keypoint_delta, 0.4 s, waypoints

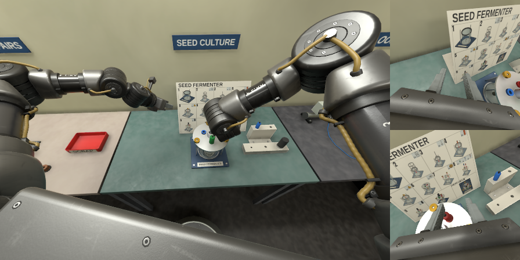R 147 454 432, 21 64 74, 96 0 -28, 51. L -148 441 546, 38 71 60, 85 0 -53, 43. Base. Camera 686, 0 76 65, 100 0 0

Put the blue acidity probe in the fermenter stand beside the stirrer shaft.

R598520520504500501504500499 L502500501500501500500501500 B500500500
